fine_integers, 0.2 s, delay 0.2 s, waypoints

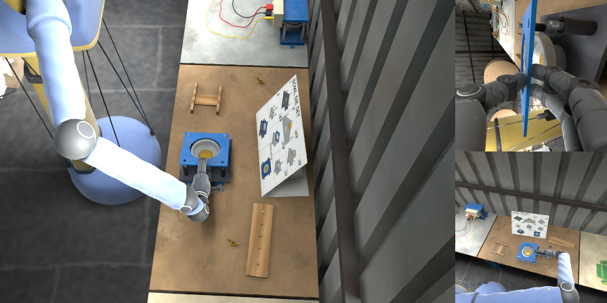R 586 -584 125, 5 93 -36, -1 -36 -93, 0, tips 0 -16 175, 15 6 177, -15 5 177. Base. Camera 676 -1592 1811, 0 54 -84, 100 -1 -1
58619,-58353,12503,-19368,468,-417,0,0,-1634,17520,1517,560,17713,-1517,519,17746,0,0,0

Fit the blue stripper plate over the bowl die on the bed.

58583,-58732,11607,-19423,492,-389,0,0,42,16707,1517,-964,16975,-1517,-1317,16799,14,37,-2
